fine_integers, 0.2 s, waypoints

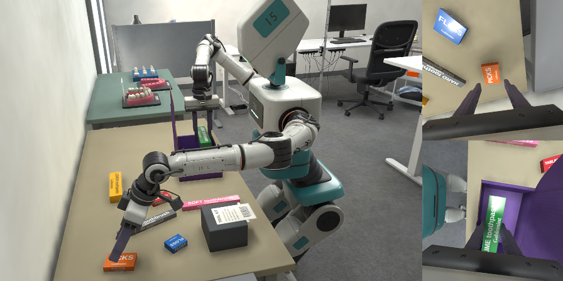R 354 -14 920, 0 0 -100, 100 2 0, 41. L 648 508 861, 46 -7 -88, 14 99 0, 66. Base. Camera 500 1265 1482, -13 -90 -41, -99 15 -3
35381,-1391,92014,-22016,-22403,-31,4094,64768,50844,86117,1868,26511,-459,6605,0,0,0

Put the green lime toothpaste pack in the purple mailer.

35381,-1392,90614,-22017,-22404,-38,3786,64459,50852,85112,1866,26423,-452,6305,-1,-1,0
